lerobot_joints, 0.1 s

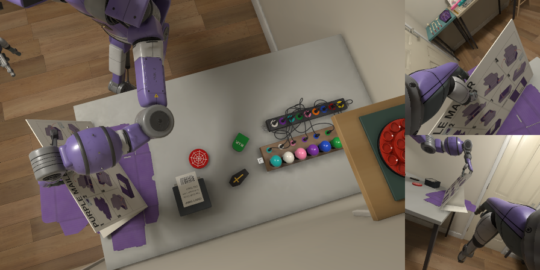R joints -35 44 43 130 111 -51 -49, 278 -282 153, 15 42 -90, 76 53 38, 72, tips 15 -13 123, 15 106 123, 6 44 74, -10 40 66. L joints 92 35 -53 86 74 -94 -10, 542 149 251, -18 24 -95, -58 76 30, 14, tips 16 -43 123, 21 -91 128, 4 -52 125, -12 -71 121. Torso joints 468. Base. Camera 471 567 1181, -22 -9 -97, -41 91 1
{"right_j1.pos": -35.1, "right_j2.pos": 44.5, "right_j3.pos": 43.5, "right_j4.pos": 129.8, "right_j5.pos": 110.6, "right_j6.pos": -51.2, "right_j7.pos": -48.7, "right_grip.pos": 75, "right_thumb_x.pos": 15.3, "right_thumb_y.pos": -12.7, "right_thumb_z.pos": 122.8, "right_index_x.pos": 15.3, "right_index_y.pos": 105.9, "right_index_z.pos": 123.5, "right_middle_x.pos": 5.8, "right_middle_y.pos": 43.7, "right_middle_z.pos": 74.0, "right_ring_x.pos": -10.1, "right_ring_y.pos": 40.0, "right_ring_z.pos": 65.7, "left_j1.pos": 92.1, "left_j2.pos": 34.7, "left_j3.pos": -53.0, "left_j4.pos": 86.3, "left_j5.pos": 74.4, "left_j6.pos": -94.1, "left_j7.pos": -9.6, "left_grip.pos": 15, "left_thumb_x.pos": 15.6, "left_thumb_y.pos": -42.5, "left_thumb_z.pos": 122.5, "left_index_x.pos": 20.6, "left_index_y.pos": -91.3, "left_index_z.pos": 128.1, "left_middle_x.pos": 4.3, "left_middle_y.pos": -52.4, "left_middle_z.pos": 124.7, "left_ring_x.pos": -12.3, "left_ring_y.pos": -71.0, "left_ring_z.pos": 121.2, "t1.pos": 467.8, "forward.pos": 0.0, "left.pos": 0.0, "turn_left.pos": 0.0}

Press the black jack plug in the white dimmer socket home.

{"right_j1.pos": -35.1, "right_j2.pos": 44.4, "right_j3.pos": 43.5, "right_j4.pos": 129.7, "right_j5.pos": 110.6, "right_j6.pos": -51.3, "right_j7.pos": -48.8, "right_grip.pos": 75, "right_thumb_x.pos": 15.4, "right_thumb_y.pos": -12.2, "right_thumb_z.pos": 123.5, "right_index_x.pos": 15.3, "right_index_y.pos": 105.6, "right_index_z.pos": 124.2, "right_middle_x.pos": 5.8, "right_middle_y.pos": 43.7, "right_middle_z.pos": 74.1, "right_ring_x.pos": -10.2, "right_ring_y.pos": 40.8, "right_ring_z.pos": 65.1, "left_j1.pos": 89.4, "left_j2.pos": 40.5, "left_j3.pos": -48.3, "left_j4.pos": 93.2, "left_j5.pos": 77.4, "left_j6.pos": -91.1, "left_j7.pos": -8.9, "left_grip.pos": 0, "left_thumb_x.pos": 15.5, "left_thumb_y.pos": -50.2, "left_thumb_z.pos": 119.6, "left_index_x.pos": 20.6, "left_index_y.pos": -91.2, "left_index_z.pos": 128.4, "left_middle_x.pos": 4.8, "left_middle_y.pos": -41.4, "left_middle_z.pos": 118.2, "left_ring_x.pos": -12.2, "left_ring_y.pos": -71.7, "left_ring_z.pos": 121.2, "t1.pos": 467.9, "forward.pos": -0.1, "left.pos": 0.1, "turn_left.pos": 0.0}
